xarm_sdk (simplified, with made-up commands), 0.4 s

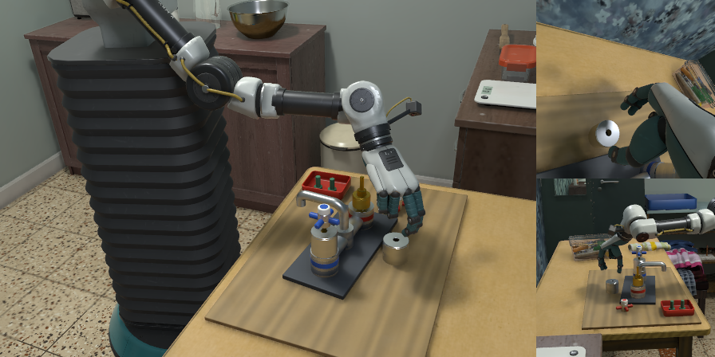R 588 -403 104, 0 0 -100, 53 -85 -1, 59, tips 15 10 124, 24 84 126, 7 84 126, -10 40 66, -21 39 59. Base. Camera 512 -1253 682, -16 85 -50, 99 15 -7
arm.set_servo_cartesian([587.7, -402.9, 103.6, -179.6, 0.1, 32.1])
arm.set_gripper_position(519)
arm.move_thumb(14.5, 10.2, 124.3)
arm.move_index(24.3, 83.9, 125.5)
arm.move_middle(6.5, 83.8, 125.8)
arm.move_ring(-9.6, 39.7, 66.0)
arm.move_little(-21.0, 39.0, 59.4)
base.move(0.0, 0.0, 0.0)

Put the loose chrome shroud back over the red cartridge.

arm.set_servo_cartesian([587.7, -402.4, 59.4, -179.7, 0.0, 32.1])
arm.set_gripper_position(523)
arm.move_thumb(14.7, 10.2, 124.3)
arm.move_index(24.2, 84.3, 125.4)
arm.move_middle(6.1, 84.1, 125.8)
arm.move_ring(-9.7, 39.8, 66.0)
arm.move_little(-20.7, 38.9, 59.4)
base.move(0.1, 0.0, 0.0)
